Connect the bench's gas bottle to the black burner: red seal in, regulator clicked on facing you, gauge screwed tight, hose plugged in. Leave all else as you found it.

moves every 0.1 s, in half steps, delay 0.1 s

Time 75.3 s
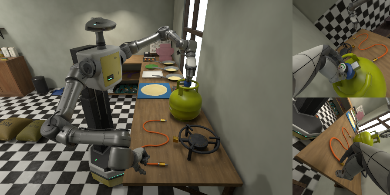C530 R494664360540591496510500599017t515527634i516574636m507547580r489544571e396613374 L572604495501600501513499599029t515472634i525427635m507427635r488453560e535537597

L497498503499608502500t501471490e536552406
L497498503500604500500t501472491i498515496m500514495
L497498503502580501500t500472491
L497498503502552501500t500473491m500513495
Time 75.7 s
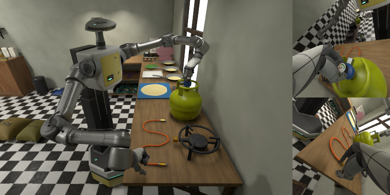C530 R494664360540591496510500599017t515527634i516574636m507547580r489544571e396613374 L572604495500600499578500562029t515473634i525427635m507427635r488453560e543549581

L496498505502526499500t500474491i499514496
Lt500474492i499513496m499512496
Lt500475493m499511496
Lt500473492m499512496
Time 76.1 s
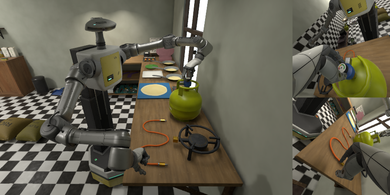C530 R493664360540591496510500599017t515527634i516574636m507547580r489544571e396613374 L572604495500600500588500548030t515474634i526428635m506428635r488453560e544552573

L497498503500500500500t500472492
Lt500472492
Lt500472491m500511496
Lt500472491
Lt500477494i498510498m500509497
L498498506501504498500t500491498i499504499m500504499
